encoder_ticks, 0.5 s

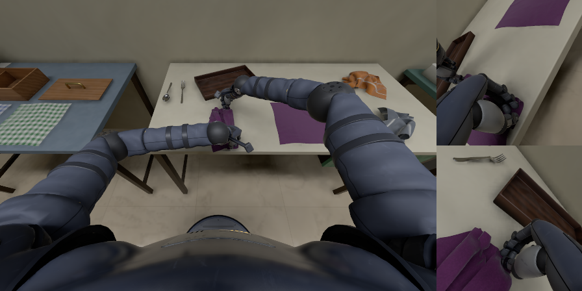R joints 84 11 -113 52 82 -33 28, 718 -41 854, 1 0 -100, 91 41 0, 0, tips 15 42 123, 23 53 125, 6 53 125, -10 41 61, -21 40 55. L joints 59 18 -85 105 30 -72 58, 472 -65 855, 0 -1 -100, -86 51 -1, 3, tips 15 -38 125, 24 -57 125, 7 -56 125, -10 -40 66, -22 -39 59. Torso joints 705. Base. Head 0 57. Camera 118 0 1402, 54 0 -84, 0 -100 0
3003,2170,766,2637,2982,1673,2371,0,15,42,123,23,53,125,6,53,125,-10,41,61,-21,40,55,2723,2257,1084,3248,2387,1234,2713,3,15,-38,125,24,-57,125,7,-56,125,-10,-40,66,-22,-39,59,705,0,0,2048,2048,2700

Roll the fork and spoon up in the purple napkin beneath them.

2961,2140,847,2577,3089,1660,2099,0,16,40,124,23,55,125,6,53,125,-10,41,64,-21,39,58,2702,2156,1097,3169,2326,1133,2827,6,15,-38,125,24,-58,125,6,-61,128,-10,-40,66,-21,-39,60,704,0,0,2048,2048,2700
